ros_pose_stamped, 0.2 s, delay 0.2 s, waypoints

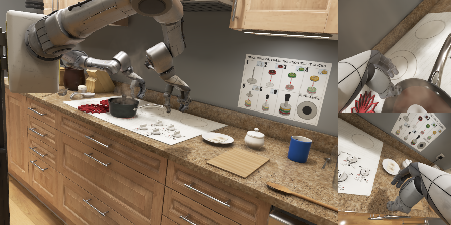R 533 -299 171, 0 0 -100, 100 0 0, 47, tips 13 19 134, 26 82 136, 7 83 135, -11 43 71. L 606 228 106, 0 0 -100, -99 -15 0, 32, tips 15 -27 134, 25 -75 135, 7 -75 135, -12 -75 132. Base. Camera -51 -1194 424, 51 82 -25, 86 -50 10
right_pose: {position: {x: 0.5326, y: -0.2991, z: 0.1707}, orientation: {x: -0.705, y: -0.709, z: 0.001, w: 0.001}}
right_gripper: {position: 0.0470}
right_thumb: {thumb_x: 0.0134, thumb_y: 0.0194, thumb_z: 0.1343}
right_index: {index_x: 0.0256, index_y: 0.0824, index_z: 0.1356}
right_middle: {middle_x: 0.0068, middle_y: 0.0827, middle_z: 0.1348}
right_ring: {ring_x: -0.0108, ring_y: 0.0432, ring_z: 0.0711}
left_pose: {position: {x: 0.6062, y: 0.2280, z: 0.1058}, orientation: {x: 0.758, y: -0.652, z: 0.000, w: 0.001}}
left_gripper: {position: 0.0317}
left_thumb: {thumb_x: 0.0147, thumb_y: -0.0270, thumb_z: 0.1343}
left_index: {index_x: 0.0245, index_y: -0.0751, index_z: 0.1352}
left_middle: {middle_x: 0.0068, middle_y: -0.0746, middle_z: 0.1352}
left_ring: {ring_x: -0.0116, ring_y: -0.0754, ring_z: 0.1317}
base: {forward: 0.0000, left: 0.0000, turn_left: 0.000}

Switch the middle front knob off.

right_pose: {position: {x: 0.5326, y: -0.2991, z: 0.1709}, orientation: {x: -0.705, y: -0.709, z: 0.001, w: 0.001}}
right_gripper: {position: 0.0475}
right_thumb: {thumb_x: 0.0136, thumb_y: 0.0187, thumb_z: 0.1335}
right_index: {index_x: 0.0256, index_y: 0.0825, index_z: 0.1357}
right_middle: {middle_x: 0.0068, middle_y: 0.0826, middle_z: 0.1348}
right_ring: {ring_x: -0.0108, ring_y: 0.0432, ring_z: 0.0712}
left_pose: {position: {x: 0.6072, y: 0.2298, z: 0.0718}, orientation: {x: 0.758, y: -0.652, z: 0.001, w: -0.002}}
left_gripper: {position: 0.0311}
left_thumb: {thumb_x: 0.0144, thumb_y: -0.0268, thumb_z: 0.1343}
base: {forward: 0.0003, left: 0.0001, turn_left: 0.000}
